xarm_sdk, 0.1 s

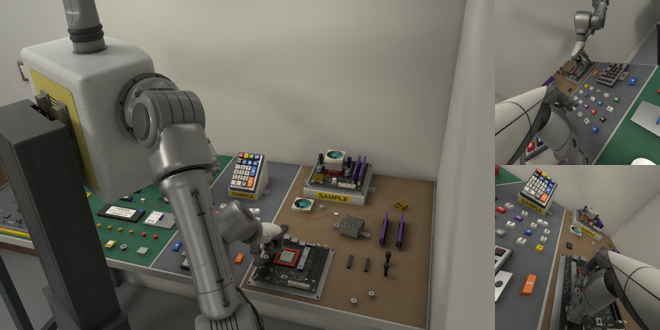R 309 -196 35, 2 -2 -100, 99 11 2, 7, tips 17 34 122, 21 66 124, 7 48 69, -11 46 61. L 379 192 133, 0 0 -100, -14 99 0, 104, tips 9 10 133, 25 -112 135, 7 -113 135, -11 -113 131. Base. Camera -307 -903 880, 54 67 -51, 75 -66 -7
right.set_servo_cartesian([309.4, -195.8, 34.7, 178.8, 1.1, 96.1])
right.set_gripper_position(56)
right.move_thumb(17.0, 33.8, 121.8)
right.move_index(20.9, 65.5, 124.0)
right.move_middle(6.9, 48.1, 68.7)
right.move_ring(-10.6, 45.7, 60.7)
left.set_servo_cartesian([378.6, 192.3, 132.8, -179.7, 0.1, -172.0])
left.set_gripper_position(850)
left.move_thumb(8.8, 9.9, 133.1)
left.move_index(24.9, -112.5, 134.8)
left.move_middle(6.5, -112.6, 135.3)
left.move_ring(-11.3, -113.2, 131.3)
base.move(0.0, 0.0, 0.0)

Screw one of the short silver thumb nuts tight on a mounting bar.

right.set_servo_cartesian([310.6, -194.8, 35.6, 178.7, 0.1, 127.2])
right.set_gripper_position(48)
right.move_thumb(17.0, 34.9, 121.7)
right.move_index(19.0, 66.7, 123.9)
right.move_middle(6.9, 46.4, 77.1)
right.move_ring(-10.6, 44.6, 67.0)
left.set_servo_cartesian([378.3, 191.8, 133.0, -179.7, 0.1, -172.0])
base.move(0.0, -0.1, 0.0)
